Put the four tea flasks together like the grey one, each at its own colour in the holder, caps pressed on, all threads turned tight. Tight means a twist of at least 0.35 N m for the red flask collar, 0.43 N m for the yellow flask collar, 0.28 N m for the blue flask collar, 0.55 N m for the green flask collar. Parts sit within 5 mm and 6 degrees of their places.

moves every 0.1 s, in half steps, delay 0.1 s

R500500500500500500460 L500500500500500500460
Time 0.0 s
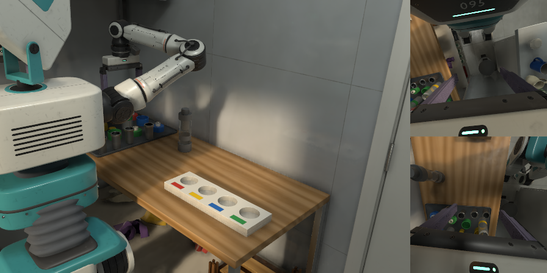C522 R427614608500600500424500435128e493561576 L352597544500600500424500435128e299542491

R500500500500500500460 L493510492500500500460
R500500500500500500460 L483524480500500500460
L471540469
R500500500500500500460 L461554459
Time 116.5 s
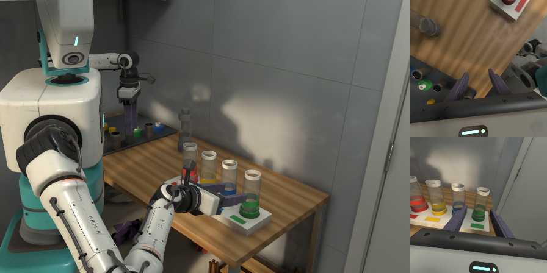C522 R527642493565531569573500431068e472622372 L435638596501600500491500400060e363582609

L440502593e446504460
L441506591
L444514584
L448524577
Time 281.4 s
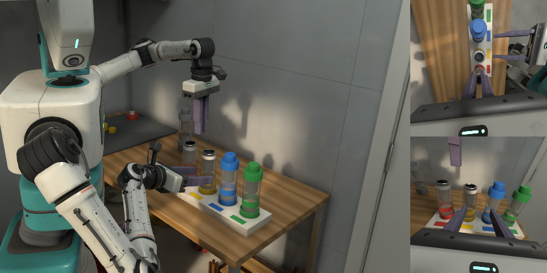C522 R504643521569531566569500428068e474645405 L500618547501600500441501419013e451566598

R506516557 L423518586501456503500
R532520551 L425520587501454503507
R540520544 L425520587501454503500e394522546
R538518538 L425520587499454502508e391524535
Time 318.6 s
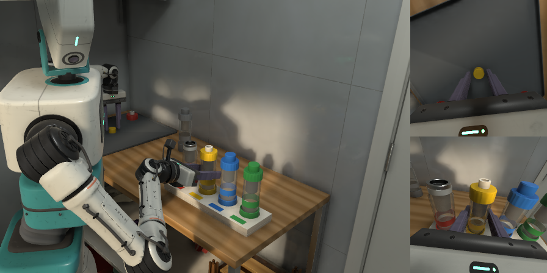C522 R513650540569531565568500427051e475645423 L400669673499600500418500443048e363589609

hold
hold
L500498500501500498473
hold
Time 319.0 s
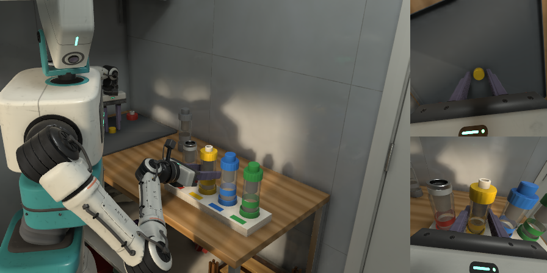C522 R513650540569531565568500427051e475645423 L400670673500600500418500443048e363589609

L500500500500500500500
hold
hold
hold
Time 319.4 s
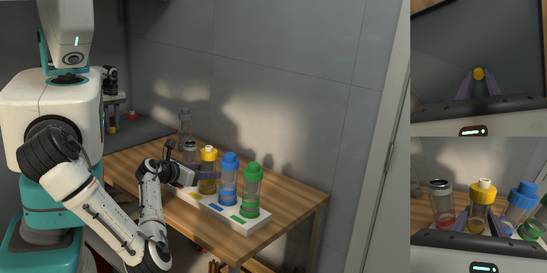C522 R513650540569531565568500427051e475645423 L400670673500600500418500443033e363589608

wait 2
L506478494
L513456484
L526446464
L541446445e480504487
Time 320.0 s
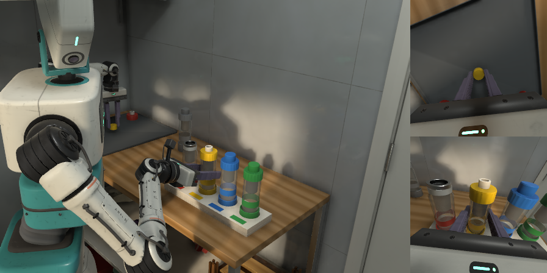C522 R513650540569531565568500427051e475645423 L402663670500600501418500443033e361588608

L553450431
L561456424
L561460419
L564462418e500500500
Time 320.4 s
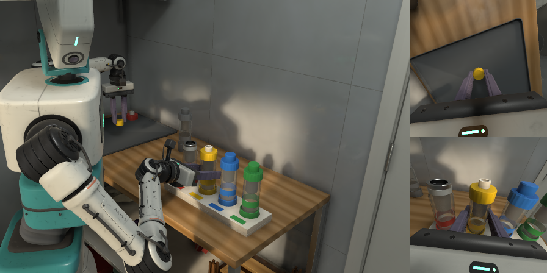C522 R513650540569531565568500427051e475645423 L413653655500600501418501443033e357588605

L564464418e511502508
L565466416e517500511
L565466416e526502516
L564464418
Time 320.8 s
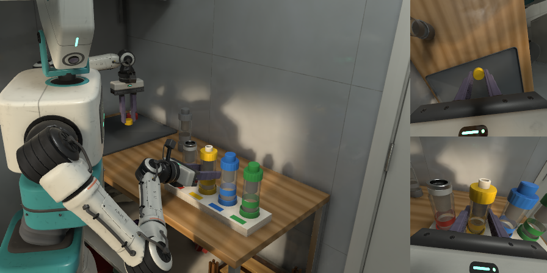C522 R513650540569531565568500427051e476645423 L427645637500600501418500443033e359588606

L562464417
L565464416
L565466416
L564466418
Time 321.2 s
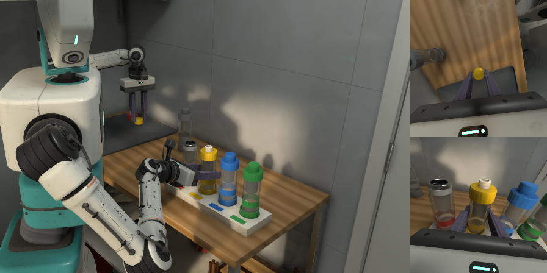C522 R513650540569531565568500427051e475644423 L441637619500600501418500443033e367586611

L563464420
L564464418
L565464419
L565464419
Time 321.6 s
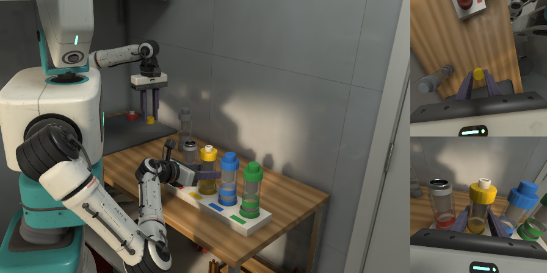C522 R513650540569531565568500427051e475644423 L455629601500600501418500443033e382583617

L565466419
L565466419
L565466419e603472493
L565468419e604466483
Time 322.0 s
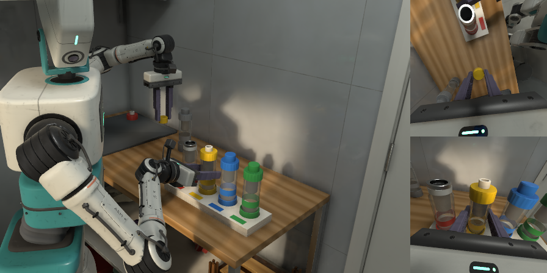C522 R513650540569531565568500427051e475644423 L469621583499600501418500443033e405578619

L566470417e602464475
L568472418
L568474418
L568478418e590462450
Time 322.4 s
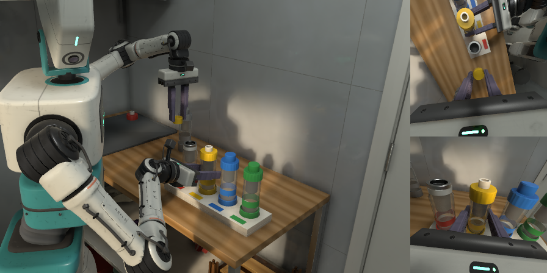C522 R513650540569531565568500427051e475645423 L483615565499600501418500443033e428570614

L569482417e579454445
L570486419e575462440
L567496425
L563508432
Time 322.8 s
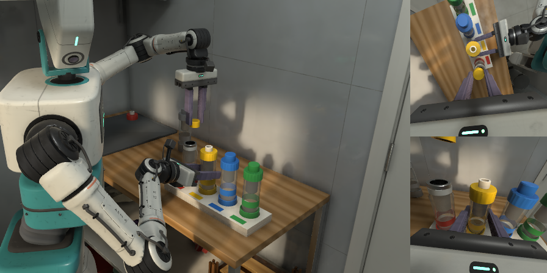C522 R513650540569531565568500427051e475645423 L498611547499600501418499443033e446562601

L550522445
L536530462
L519532481
L508528493
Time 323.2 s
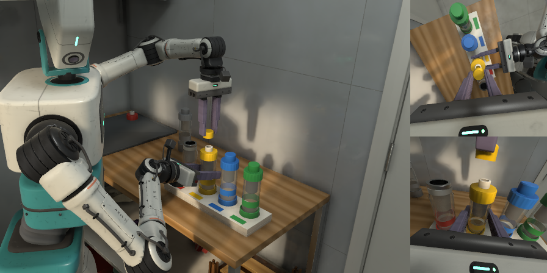C522 R513650540569531565568500427051e475645423 L508616536499600500418500443033e458562591

hold
L500504500
hold
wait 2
L500512500500492500500
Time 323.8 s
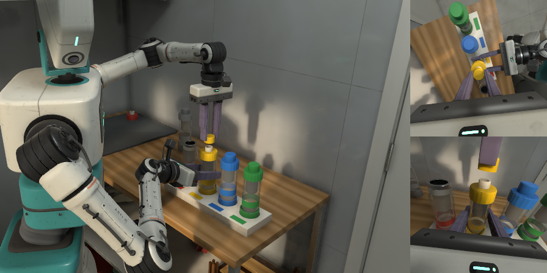C522 R513650540569531565568500427051e475645423 L509619536500600500418500443033e459564590

L500522500500482500500
L500522500500472500500
L500516500500466500500
L498512499500462500500
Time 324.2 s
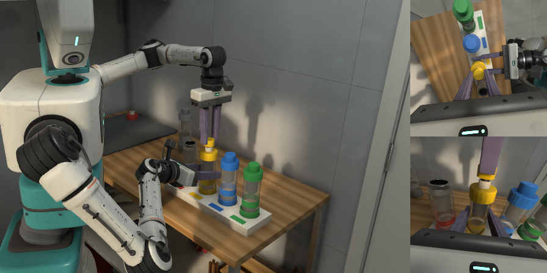C522 R513650540569531565568500427051e475645423 L509622536500600500426500433033e459565591

L498506499500462500500
L500504500500462500500
L500502500500462500500
L500502500500462500500
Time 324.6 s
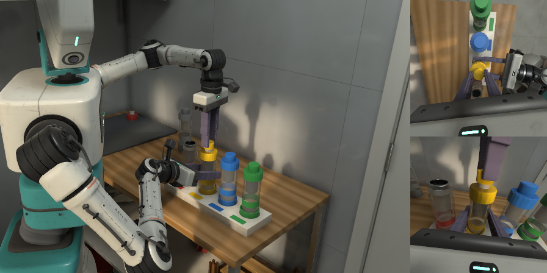C522 R513650540569531565568500427051e475645423 L509624536500600500448500415033e459565591

L500502500500464500500
L500502500500478500500
hold
hold
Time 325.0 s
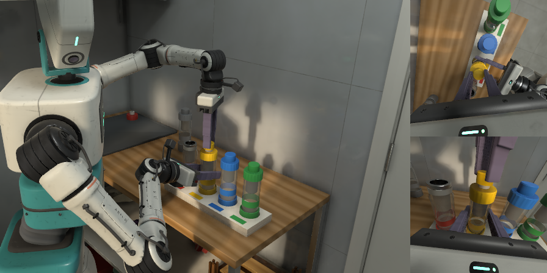C522 R513650540569531565568500427051e475645423 L509625536500600500470500405033e459565591

L500504500e498494499
L500510500
L500510500500500500500
R500500500500500500518 L500508500500500500510
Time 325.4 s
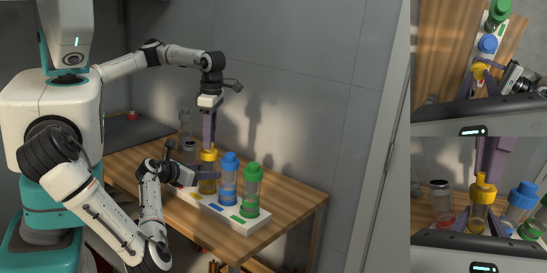C522 R513650540569531565568500427051e476645423 L509625536500600500470500405033e458564591

L500504500500500500509
hold
hold
hold
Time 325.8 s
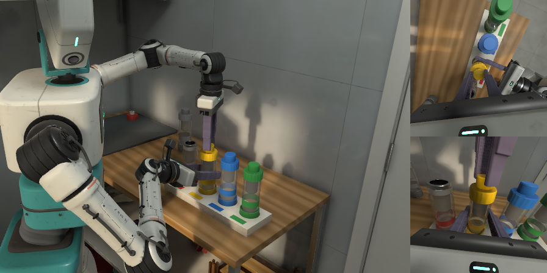C522 R513650540569531565568500427051e476645423 L509626536500600500470500405039e458565591

hold
L500498500
L500490500
L500482500
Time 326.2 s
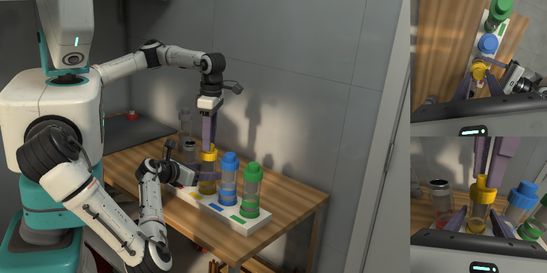C522 R513650540569531565568500427069e476645423 L509626536500600500470500405042e458565591

L500482500
L501484498
hold
hold
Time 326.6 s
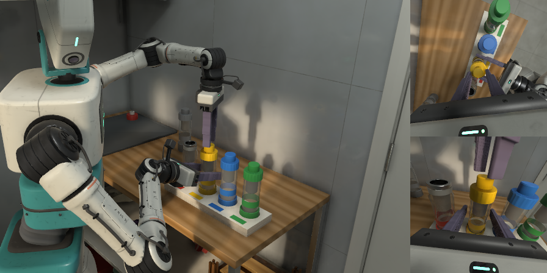C522 R513650540569531565568500427069e476645423 L509623536500600500470500405042e458563591

hold
L500500500500500500471
hold
hold
hold
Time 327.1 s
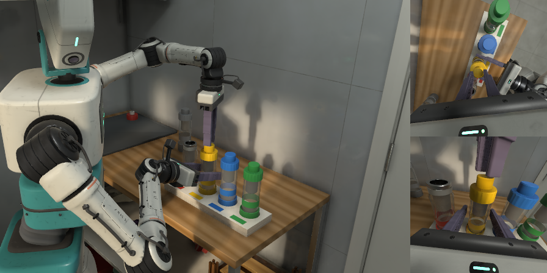C522 R513650540569531565568500427069e476645423 L509623536500600500470500405018e458563591

hold
hold
L500504500
L500510500
L500514500
